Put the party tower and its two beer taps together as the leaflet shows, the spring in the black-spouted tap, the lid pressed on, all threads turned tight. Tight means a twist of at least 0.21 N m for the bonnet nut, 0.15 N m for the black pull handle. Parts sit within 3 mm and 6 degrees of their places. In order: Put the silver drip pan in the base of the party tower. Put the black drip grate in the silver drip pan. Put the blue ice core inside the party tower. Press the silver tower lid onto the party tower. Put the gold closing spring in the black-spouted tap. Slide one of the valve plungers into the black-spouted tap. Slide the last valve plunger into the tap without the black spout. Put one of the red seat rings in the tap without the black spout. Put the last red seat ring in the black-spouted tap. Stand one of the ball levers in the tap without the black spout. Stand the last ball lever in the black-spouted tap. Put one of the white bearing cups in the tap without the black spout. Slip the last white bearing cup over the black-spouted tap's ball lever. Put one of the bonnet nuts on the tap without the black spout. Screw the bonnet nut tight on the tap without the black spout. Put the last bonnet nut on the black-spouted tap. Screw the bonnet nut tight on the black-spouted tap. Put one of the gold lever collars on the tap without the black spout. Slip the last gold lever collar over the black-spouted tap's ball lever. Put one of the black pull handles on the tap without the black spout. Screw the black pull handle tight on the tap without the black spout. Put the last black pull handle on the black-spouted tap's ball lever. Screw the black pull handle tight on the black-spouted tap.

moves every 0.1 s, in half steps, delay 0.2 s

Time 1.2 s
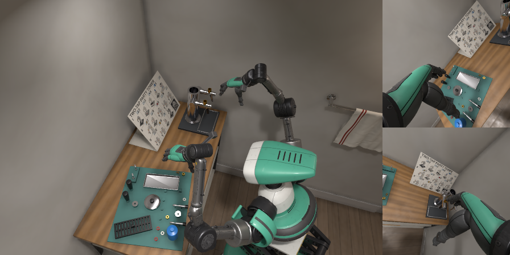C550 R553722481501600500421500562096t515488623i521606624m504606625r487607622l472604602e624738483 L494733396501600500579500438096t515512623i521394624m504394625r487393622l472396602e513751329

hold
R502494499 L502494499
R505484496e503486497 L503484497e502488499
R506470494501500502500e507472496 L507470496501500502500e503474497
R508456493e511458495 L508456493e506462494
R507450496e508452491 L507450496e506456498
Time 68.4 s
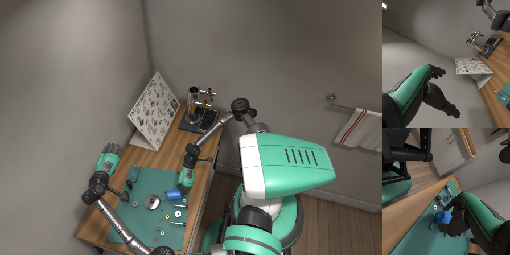C550 R497809406470595498504499400021t515522624i515572626m506544574r490540566l479539560e569743483 L423734398476576560462549422096t515512623i521394624m504394625r487393622l472396602e479744302

R504502499500498500500
hold
hold
hold
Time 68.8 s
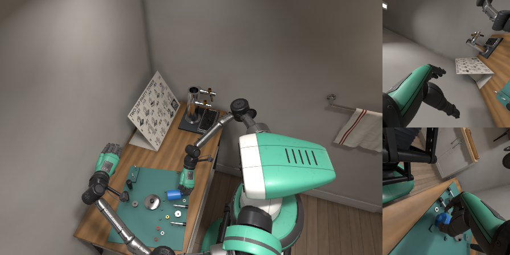C550 R499811405469595497511500401021t515522624i515572626m506544574r490540566l479539560e569743483 L423734398476576560462549422096t515512623i521394624m504394625r487393622l472396602e479744302

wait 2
R494514495500496500500
R489526493500494500500
R487532493
R489526497e484506495
R493522498
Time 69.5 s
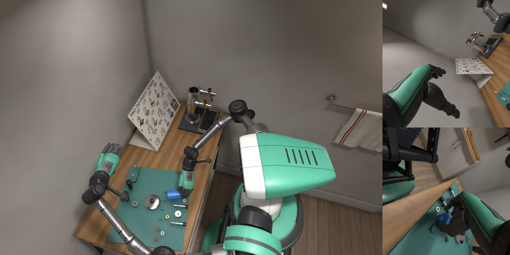C550 R497814404470595496513500401021t515522624i515572626m506544574r490540566l479539560e567745482 L423734398476576560462549422096t515512623i521394624m504394625r487393622l472396602e479744302

R496516499
R497512499
hold
R500502500
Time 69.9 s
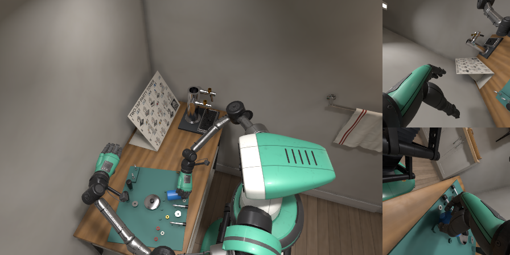C550 R496819403470595496513500401021t515522624i515572626m506544574r490540566l479539560e564746481 L423734398476576560462549422096t515512623i521394624m504394625r487393622l472396602e479744302

R500500500
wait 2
Rt501506500i500495500
hold
Rt500505500i500494500
Rt500504500i500494500
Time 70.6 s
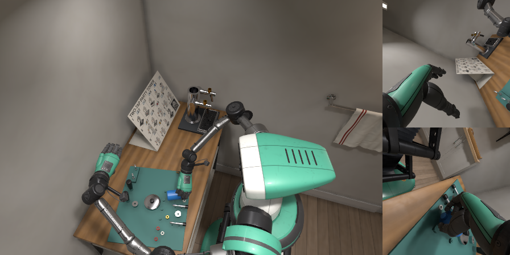C550 R495819403470595496513500401021t515522624i515572626m506544574r490540566l479539560e564747481 L423734398476576560462549422096t515512623i521394624m504394625r487393622l472396602e479744302

Rt500504500i500494500
Rt500504500i500494500
Rt500504500i501494500
Rt499501499i500497499
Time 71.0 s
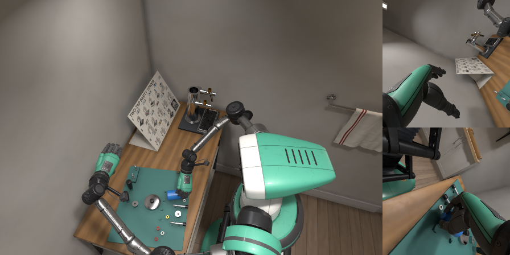C550 R495819403470595496513500401009t515529624i515564626m506544574r490540566l479539560e564747481 L423734398476576560462549422096t515512623i521394624m504394625r487393622l472396602e479744302

Rt500507498i501491497m500500499r500500499l500500499
Rt501514496i502486495m500500497r500500497l500500497
Rt502518494i503483493l501500497
Ri503484494m500500497r500500497
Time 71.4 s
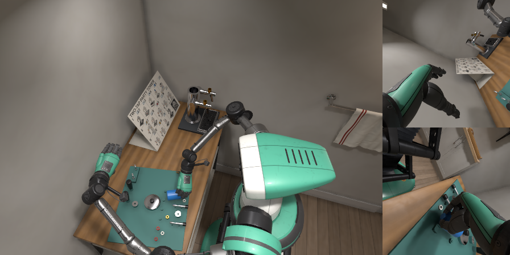C550 R495819403470595496513500401007t515530624i515560626m506544574r490540566l479539559e564747481 L423734398476576560462549422096t515512623i521394624m504394625r487393622l472396602e479744302

R496490499501498497500t502518494i503483494m500500497r500500497l501501497
R487476498502498493500m500500497
R478464496501500489500m500500497r500500497
R474460496501502489500m500500497r500500497l500500498
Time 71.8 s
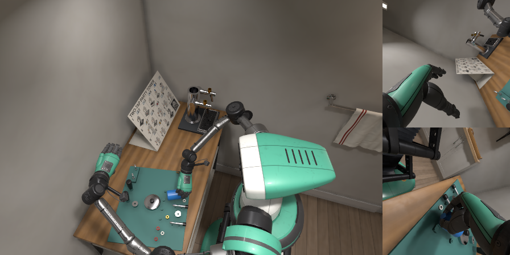C550 R495819403470595496514500401005t516531624i516560625m506544570r490540562l479539556e563746481 L423734398476576560462549422096t515512623i521394624m504394625r487393622l472396602e479744302

R471462494503500489500
R467464494503500489500t501517495m500500497r500501497l500500498
R463468495502500487500
R458472494500500487500m500500497l500501499
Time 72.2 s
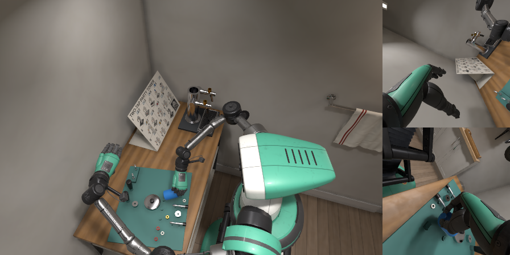C550 R491813403477597497513500401005t516531624i516560626m507544567r490540559l479540553e557745479 L423734398476576560462549422096t515512623i521394624m504394625r487393622l472396602e479744302

R456478493501500489500e452490475
R456484493503500489500m500501498r499501499l500501499
R458480494503500489500
R465472494502500487500
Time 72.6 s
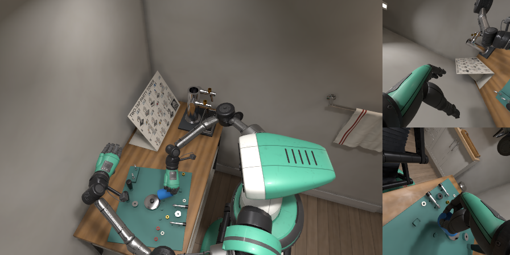C550 R484807402486599498514500401006t516531624i516560626m507544564r491541557l479540552e548743475 L423734398476576560462549422096t515512623i521394624m504394625r487393622l472396602e479744302

R476466497503500489500
R489468497501500491500
R497474499500502494500
R500484500501502496500
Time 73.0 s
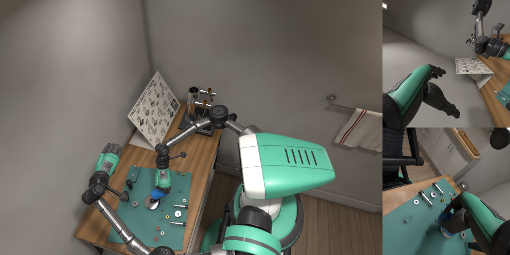C550 R475801401496600500514500401006t515531624i516560626m507545563r490542556l478541551e540742469 L423734398476576560462549422096t515512623i521394624m504394625r487393622l472396602e479744302

R500492500
hold
R500498500
hold
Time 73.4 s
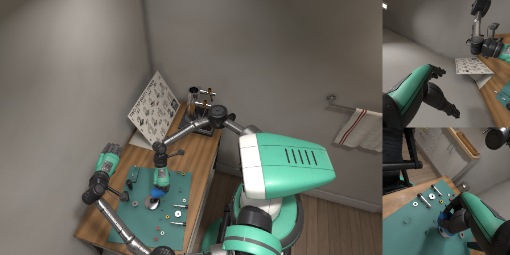C550 R475798401500600500513500401006t515531624i516560626m507545563r490542556l478541551e538740468 L423734398476576560462549422096t515512623i521394624m504394625r487393622l472396602e479744302

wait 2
R497500503497506497500t502517495r500501500l500501500
R494500508493512492500
R490502516491520486500
R488502521488526481500
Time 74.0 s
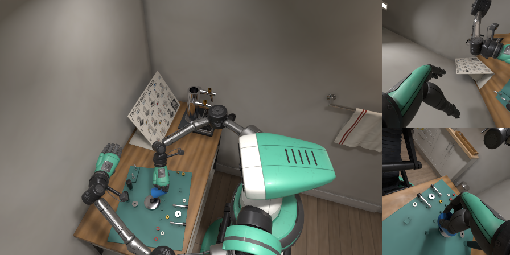C550 R475798401502600499511499401006t516531624i516560626m507545563r490542556l478542551e538741468 L423734398476576560462549422096t515512623i521394624m504394625r487393622l472396602e479744302

R486504523487530479500e505506503
R486504523487530479500
R484504524488530481500
R486504521488530481500
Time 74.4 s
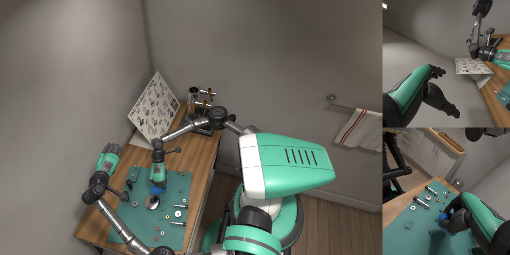C550 R473799404513599490494491401006t516531624i516560626m507545563r490543556l478542551e539743468 L423734398476576560462549422096t515512623i521394624m504394625r487393622l472396602e479744302

R489504518488532481500
R491502518485532479500
R489504520485530479500
R488504521487530479500
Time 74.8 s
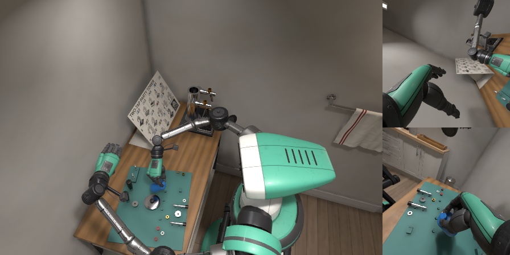C550 R470800408524594476468484406006t516531624i516560626m507545563r490543556l478542551e541745469 L423734398476576560462549422096t515512623i521394624m504394625r487393622l472396602e479744302

R488506521488530481500
R488506523488530481500e510506505
R487506525487530479500e510504505
R488504523487530479500e510506505
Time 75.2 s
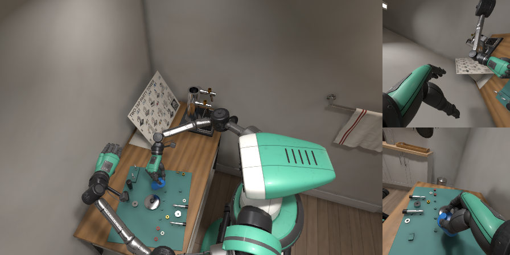C550 R468801411531588463449482416006t516531624i516560626m507545563r490543556l478542551e543748470 L423734398476576560462549422096t515512623i521394624m504394625r487393622l472396602e479744302

R488506523487530479500e512510505
R488504523486532481500t503518494e513508507
R488506523486532481500e514512506
R491508524487530479500e516520505
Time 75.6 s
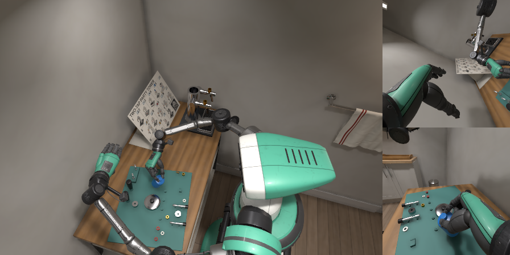C550 R465802416534577446428485433006t516531624i516560626m507545563r490543556l478542551e545749471 L423734398476576560462549422096t515512623i521394624m504394625r487393622l472396602e479744302

R491506524487530479500e516520505
R490506522487530479500e518520505
R489504520488530481500e518518505
R491506519488526483500
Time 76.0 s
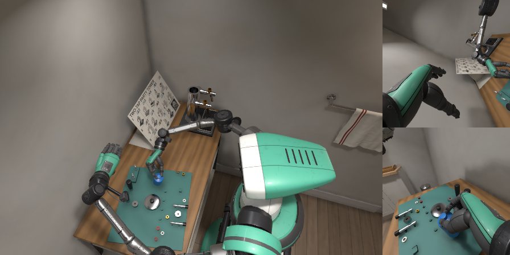C550 R463803421531566432413491452006t516531624i516560626m507545563r490543556l478542551e548753472 L423734398476576560462549422096t515512623i521394624m504394625r487393622l472396602e479744302

R494502514492520488500
R497502509495514491500
R497500505
R499500503499504498500
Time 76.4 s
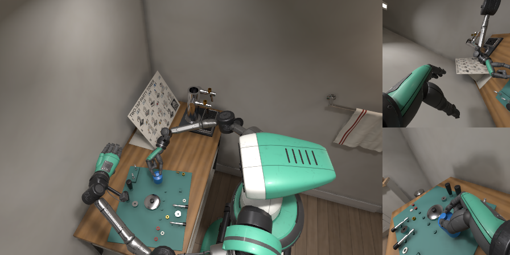C550 R461804424526558423406498467006t516531624i516560626m507545563r490543556l478542551e551755473 L423734398476576560462549422096t515512623i521394624m504394625r487393622l472396602e480743302

hold
R502498499499500498500
hold
hold
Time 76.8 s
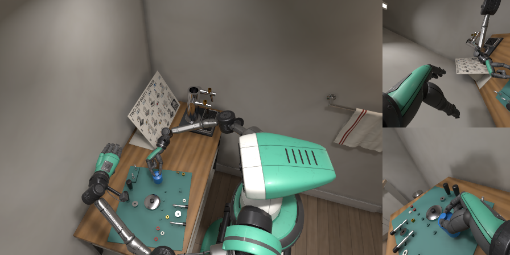C550 R461804424524557422405500470006t516531624i516560626m507545563r490543556l478542551e552755473 L423734398476576560462549422096t515512623i521394624m504394625r487393622l472396602e480743302

hold
R500504500489500499500
R501510502479500498500e496538480
R501516502477500499500e495544476
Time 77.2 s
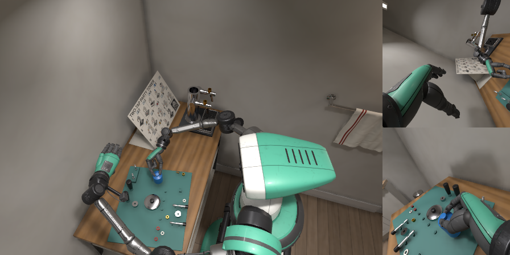C550 R461804424525557421405500470006t516531624i516560626m507545563r490543556l478542551e552755473 L423734398476576560462549422096t515512623i521394624m504394625r487393622l472396602e480743302

R501514502483500499500e496534480
R500510500489500499500t501517494e496522487
R502508499e499514490
hold
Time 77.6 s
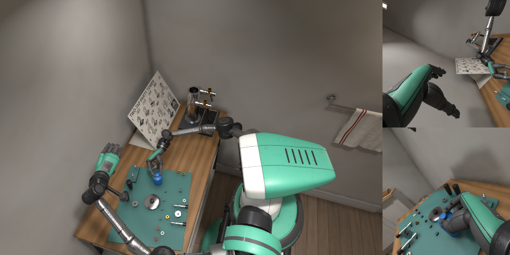C550 R461806424526544414405497470006t516531624i516560626m507545563r490543556l478542551e551762469 L423734398476576560462549422096t515512623i521394624m504394625r487393622l472396602e479744302

hold
hold
hold
R500500500
hold
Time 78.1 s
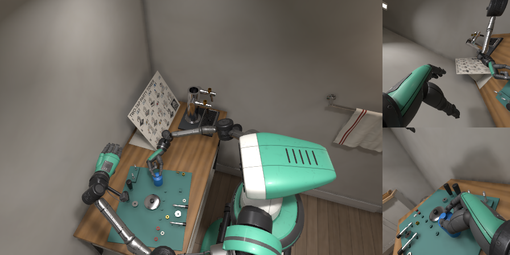C550 R461807424526543413405496470006t517532624i516560626m507545563r490543556l478542551e550764468 L423734398476576560462549422096t515512623i521394624m504394625r487393622l472396602e480743302

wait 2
Rt500514496i502485495
Rt500506498i501494498
Rt500499500i500501500
Rt500499500i500501500
Rt500498500i500501500
Rt500498500i500502500
Rt500495500i500505500m500500501
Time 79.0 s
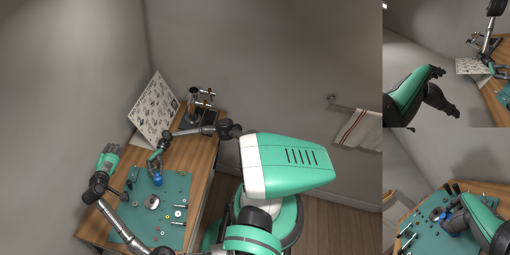C550 R461807424526543414405496470008t517530624i516562626m507545563r490543556l478542551e550764468 L423734398476576560462549422096t515512623i521394624m504394625r487393622l472396602e480743302

Rt499493500i499510499m500501503r500498504l500500503
Rt499495500i499507499m500499506r500499504l501498505
Rm500498508r500500505l501497506
R500498500m500498507r500499505l500499503
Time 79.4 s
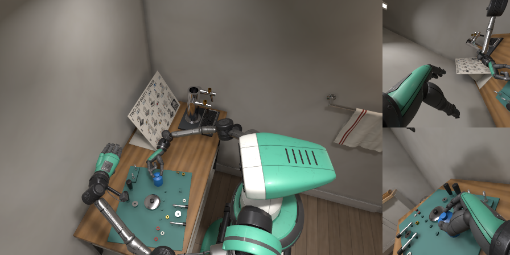C550 R461807424526543414405496470018t516524624i515569625m507546565r490541558l478542553e550764468 L423734398476576560462549422096t515512623i521394624m504394625r487393622l472396602e480743302

R499486509m500499504r500499505l500500502
R496474520m500500502r500498503l500500502e500498500
R496468522504502501500m500500502r500500502e506494506
R500472515510504499500e516486518
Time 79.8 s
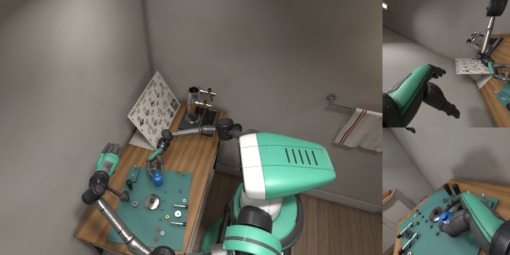C550 R460805425526543414405496470019t516523624i515571625m507543572r490540564l478540557e550764468 L423734398476576560462549422096t515512623i521394624m504394625r487393622l472396602e480743302

R505474509521508500500
R507478502530510501500l501500501
R510480497535512504500
R513482494537514503500
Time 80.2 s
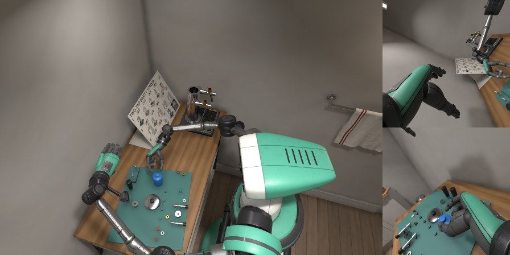C550 R460800428522552418404500473019t516523624i515571625m507543574r490540566l478540559e553761471 L423734398476576560462549422096t515512623i521394624m504394625r487393622l472396602e479744302

R515484493537514503500
R513484494537514503500l500499500
R512486492537512503500
R512486492536512501500
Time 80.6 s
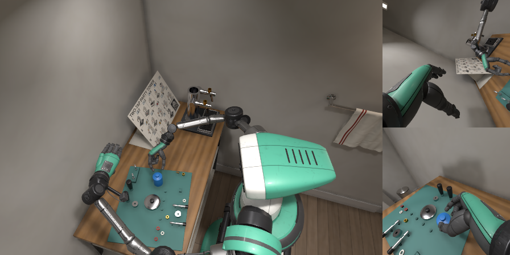C550 R462798428515570430402503482019t516523624i515571625m507543574r490540566l479540559e561753478 L423734398476576560462549422096t515512623i521394624m504394625r487393622l472396602e479744302

R512486490536514501500
R511488488538514501500e502462508
R506494486539514503500e490470501
R502502485537514503500e480480496
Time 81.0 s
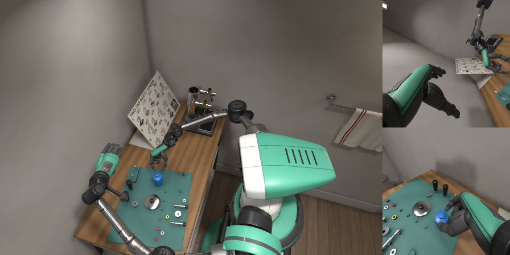C550 R465796427507587452400505494019t516523624i515571625m507543574r490540566l479539559e564745481 L423734398476576560462549422096t515512623i521394624m504394625r487393622l472396602e479744302

R497508484536514501500
R495508485536514501500
R493506485537512503500
R496508487534512502500
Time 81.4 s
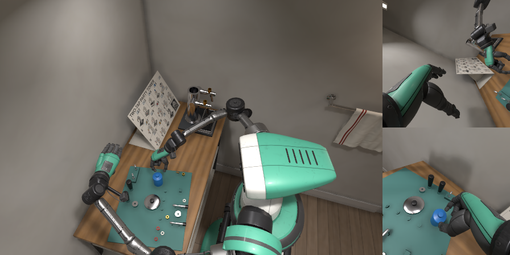C550 R465797425503597476400504504019t516523624i515571625m507543574r490540566l479539559e561740481 L423734398476576560462549422096t515512623i521394624m504394625r487393622l472396602e480743302

R498506488526510502500
R498502492518506503500
R499502496511504501500
hold
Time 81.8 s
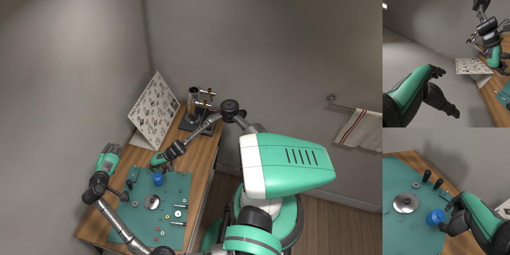C550 R464798423500600495401501512019t516523624i515571625m507543574r490540566l479539559e554740478 L423734398476576560462549422096t515512623i521394624m504394625r487393622l472396602e480743302

R502500499502500499500
hold
hold
R500500500
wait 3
R491514499
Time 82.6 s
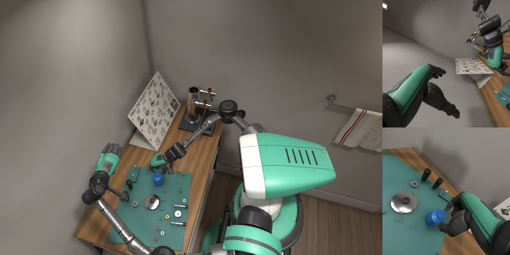C550 R464799423500600500401500514019t516523624i515571625m507543574r490540566l479539559e552741477 L423734398476576560462549422096t515512623i521394624m504394625r487393622l472396602e480743302

R483528499
R485534500
R494528500
R498518501
R500508500
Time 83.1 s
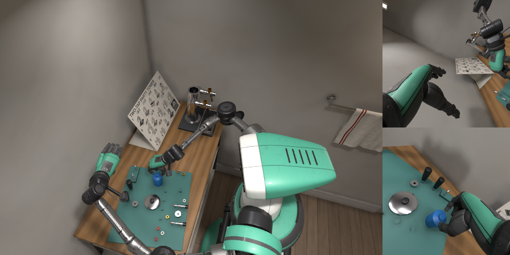C550 R462803423500600500401500513019t516523624i515571625m507543574r490540566l479539559e550743476 L423734398476576560462549422096t515512623i521394624m504394625r487393622l472396602e480743302

hold
hold
hold
hold
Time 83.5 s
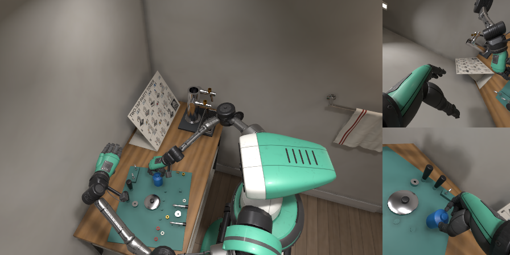C550 R461806423500600500401500513019t516523624i515571625m507543574r490540566l479539559e550744475 L423734398476576560462549422096t515512623i521394624m504394625r487393622l472396602e480743302

hold
Rt499504500i500496500
R502500499
Rt500504500
Rt500504500i500496500
Ri500496500
Rt500503500i500496500
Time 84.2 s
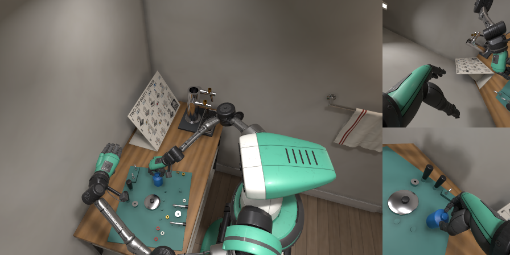C550 R461806423500600500401500513014t515526624i515568625m507543574r490540566l479539559e550744475 L423734398476576560462549422096t515512623i521394624m504394625r487393622l472396602e480743302

Rt500504500i500496500
Ri500496500
Rt500504500i501496500
Rt500502499i500497499
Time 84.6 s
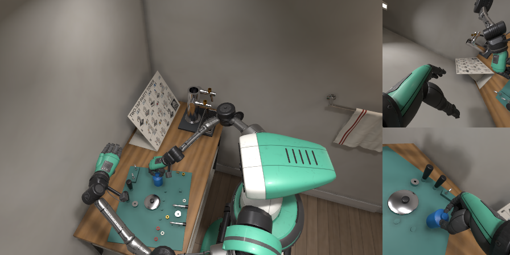C550 R461806423500600500401500513009t515530624i515564625m507543574r490540566l479539559e550744475 L423734398476576560462549422096t515512623i521394624m504394625r487393622l472396602e480743302

Rt500508497i501492497m500500498r500500498l500501498
Rt501514495i502487495m500500497r500500497l501500497
R500492500t501515495i502486495
R500478500m500500497r500500497l501501497
R500468500m500500497r500500497l501500498
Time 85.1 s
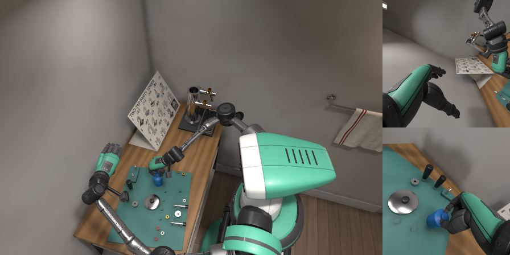C550 R461806423500600500401500513005t515532624i515561625m507543573r490540565l479539558e550744475 L423734398476576560462549422096t515512623i521394624m504394625r487393622l472396602e480743302

R502468499t502514496m500500497l500500498e499482503
R502476499m500500497r500500497l500500498
R500488500
Rm500500497r500501497l500501498
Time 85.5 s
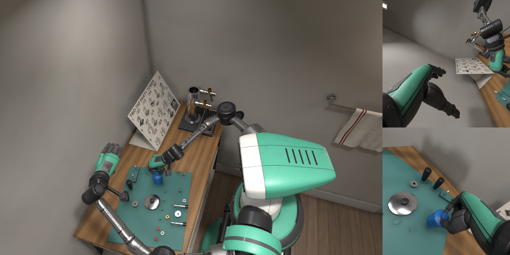C550 R462801423500600500401500513005t515532624i516561625m507544569r490540561l479539555e550742476 L423734398476576560462549422096t515512623i521394624m504394625r487393622l472396602e480743302

hold
Rm500500497l500501498
R504492511r500501499
R511480530
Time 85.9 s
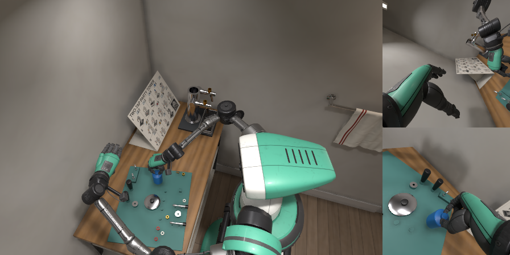C550 R461800423500600500401500513005t515532624i516561625m507544565r490541558l479540552e550741476 L423734398476576560462549422096t515512623i521394624m504394625r487393622l472396602e480743302

R519464555m499501498r499501499l500501499
R527452575
R532444591
R535440594r500501499
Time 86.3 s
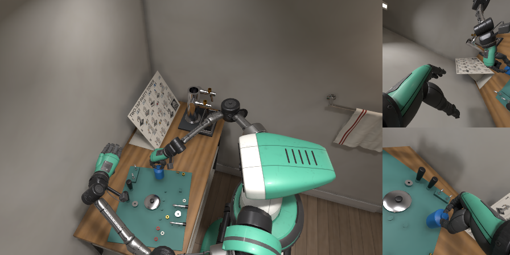C550 R464795431500600500401500513005t515532624i516561625m507544563r490542557l478541551e555739479 L423734398476576560462549422096t515512623i521394624m504394625r487393622l472396602e480743302

R535440594
R535438594e572472516
R535438594
R535440594
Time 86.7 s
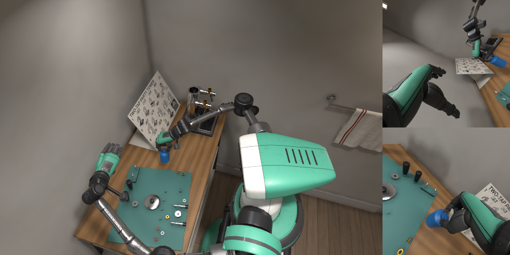C550 R470785447500600500401500513005t515532624i516561625m506545562r490543556l478542551e570735484 L423734398476576560462549422096t515512623i521394624m504394625r487393622l472396602e480743302

R535440594
R535440594
R537438593
R537438593
